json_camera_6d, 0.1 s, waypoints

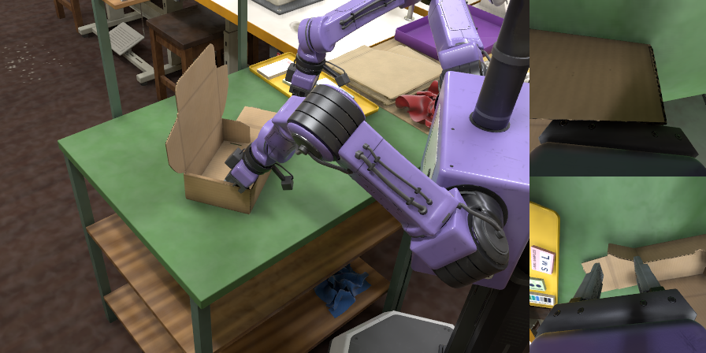R 80 -163 1389, -18 73 66, -32 59 -74, 56. L -97 34 1276, -60 52 60, -32 53 -78, 0. Base. Camera 884, 3 -76 -65
{"right": {"position": [0.080, -0.163, 1.389], "rotation": [0.930, 0.345, -0.130, -0.323, 0.595, -0.736], "gripper": 0.056}, "left": {"position": [-0.097, 0.034, 1.276], "rotation": [0.728, 0.668, 0.156, -0.324, 0.534, -0.781], "gripper": 0.000}, "base": [0.000, 0.000, 0.000]}

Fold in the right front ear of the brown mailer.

{"right": {"position": [0.096, -0.143, 1.438], "rotation": [0.930, 0.339, -0.140, -0.328, 0.598, -0.731], "gripper": 0.056}, "left": {"position": [-0.101, 0.041, 1.285], "rotation": [0.714, 0.679, 0.172, -0.318, 0.534, -0.783], "gripper": 0.000}, "base": [0.000, 0.000, 0.000]}
